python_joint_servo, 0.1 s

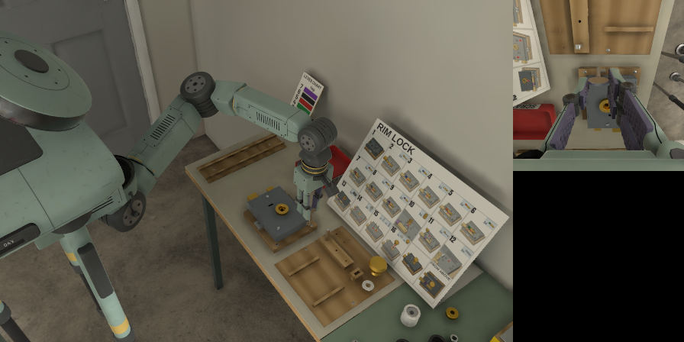R joints -20 110 81 100 68 95 14, 630 -272 141, -2 -1 -100, -99 11 2, 26. Torso joints 545. Base. Camera 21 -814 1106, 43 55 -72, 77 -63 -1
arm.servo_j([-0.344, 1.913, 1.407, 1.739, 1.186, 1.655, 0.237])
arm.gripper.move(0.026)
torso.move(0.545)
base.move(0.000, 0.000, 0.000)

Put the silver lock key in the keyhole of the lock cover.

arm.servo_j([-0.514, 1.900, 1.344, 1.849, 1.156, 1.685, 0.280])
arm.gripper.move(0.020)
